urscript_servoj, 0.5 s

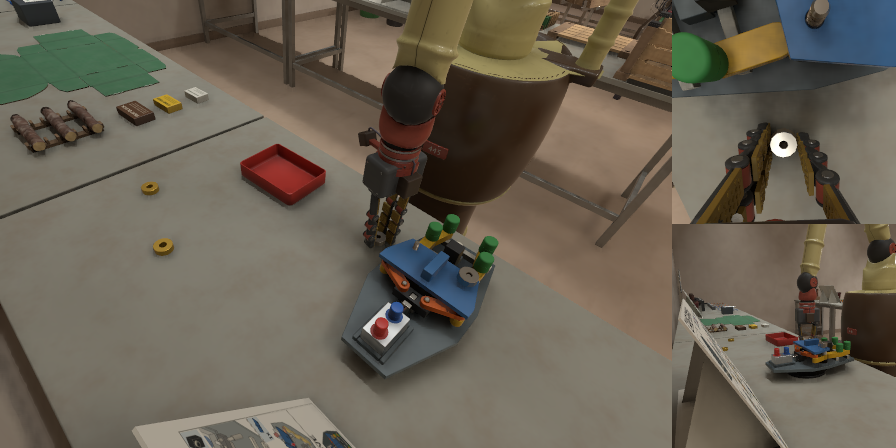R joints -4 24 43 100 0 13 -68, 482 33 24, 0 0 -100, 95 -31 0, 28. Torso joints 273. Base. Camera 927 226 504, -60 -39 -70, -61 79 8
servoj([-0.0727, 0.4269, 0.7428, 1.7441, -0.0024, 0.2229, -1.1838])
rq_move(201)
set_torso([0.273])
set_base([0.000, 0.000, 0.0000])

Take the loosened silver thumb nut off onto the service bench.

servoj([-0.0748, 0.4305, 0.7436, 1.7416, -0.0151, 0.2220, -1.1697])
rq_move(175)
